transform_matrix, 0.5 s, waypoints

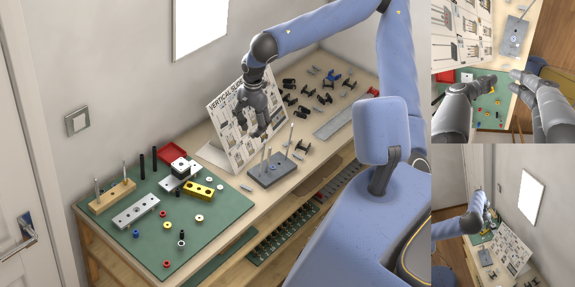R 596 -220 1118, -5 -3 -100, -99 -11 6, 22, tips 0 -23 177, 15 22 178, -15 21 178. Base. Camera -219 916 2334, 47 -56 -68, -73 -69 6
matrix: 0.109 -0.993 -0.052 0.596 -0.994 -0.107 -0.032 -0.220 0.026 0.055 -0.998 1.118; gripper: 0.022; thumb: 0.000 -0.023 0.177; index: 0.015 0.022 0.178; middle: -0.015 0.021 0.178
base: 0.000 0.000 0.000

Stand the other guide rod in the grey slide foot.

matrix: 0.157 -0.987 -0.045 0.690 -0.987 -0.156 -0.032 -0.047 0.024 0.050 -0.998 1.103
